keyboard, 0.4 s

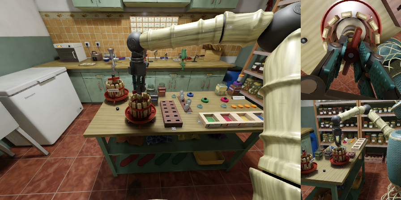R -65 262 526, 0 100 0, 60 0 -80, 23. Base. Head -9 33. Camera 487, 0 55 84, 100 0 0

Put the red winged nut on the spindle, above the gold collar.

> f5 w1 e35 x9
